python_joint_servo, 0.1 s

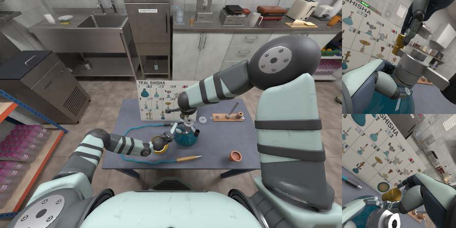R joints 130 -1 39 112 47 12 24, 504 -71 937, 0 -1 -100, 99 -17 0, 31, tips 13 9 104, 12 69 105, 5 37 63, -8 33 55. L joints 60 23 57 97 -46 24 -39, 452 -97 847, 9 -97 -22, -100 -9 0, 50, tips 13 -11 105, 17 -71 105, 4 -76 105, -10 -86 102. Torso joints 737. Base. Head 0 55. Camera 126 1 1460, 57 0 -82, 0 -100 0
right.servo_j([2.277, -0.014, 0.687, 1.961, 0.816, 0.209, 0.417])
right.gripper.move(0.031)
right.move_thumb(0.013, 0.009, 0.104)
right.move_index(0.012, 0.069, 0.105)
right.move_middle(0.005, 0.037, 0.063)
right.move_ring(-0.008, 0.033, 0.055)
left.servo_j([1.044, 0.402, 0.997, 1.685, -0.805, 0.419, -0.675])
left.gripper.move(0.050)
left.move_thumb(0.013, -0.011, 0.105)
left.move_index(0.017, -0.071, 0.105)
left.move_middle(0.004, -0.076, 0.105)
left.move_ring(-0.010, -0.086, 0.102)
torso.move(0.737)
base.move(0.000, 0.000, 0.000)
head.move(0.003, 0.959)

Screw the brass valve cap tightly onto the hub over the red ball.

right.servo_j([2.292, 0.173, 0.595, 2.017, 0.474, 0.286, -0.183])
right.move_middle(0.006, 0.037, 0.063)
left.servo_j([1.041, 0.401, 0.996, 1.684, -0.808, 0.417, -0.678])
left.gripper.move(0.035)
left.move_thumb(0.011, -0.037, 0.099)
left.move_index(0.017, -0.054, 0.103)
left.move_middle(0.004, -0.066, 0.104)
left.move_ring(-0.010, -0.082, 0.103)
